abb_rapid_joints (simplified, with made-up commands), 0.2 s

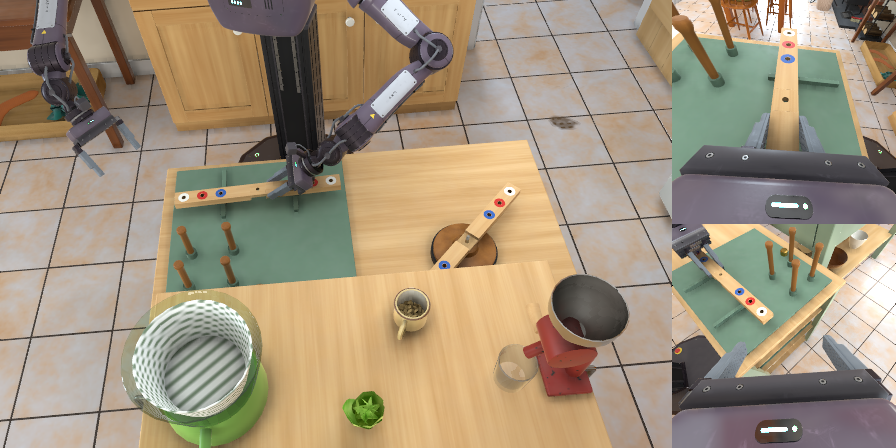R joints 81 76 -97 98 -40 25 -131, 529 -273 189, 31 64 -71, 92 -38 6, 110. L joints 20 57 -50 102 -35 6 -145, 452 105 68, 27 -76 -59, -94 -34 0, 40. Torso joints 693. Camera 1347 530 1268, -55 -16 -82, -23 97 -3
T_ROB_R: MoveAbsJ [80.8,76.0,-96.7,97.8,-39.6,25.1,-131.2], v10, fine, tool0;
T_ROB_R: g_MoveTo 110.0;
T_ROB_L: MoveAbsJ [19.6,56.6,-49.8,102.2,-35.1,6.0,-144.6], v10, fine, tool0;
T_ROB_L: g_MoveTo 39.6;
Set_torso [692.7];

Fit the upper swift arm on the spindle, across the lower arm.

T_ROB_R: MoveAbsJ [80.8,76.1,-96.7,97.9,-39.6,25.0,-131.1], v10, fine, tool0;
T_ROB_L: MoveAbsJ [13.6,63.9,-46.0,111.8,-28.8,3.1,-138.0], v200, fine, tool0;
T_ROB_L: g_MoveTo 29.6;
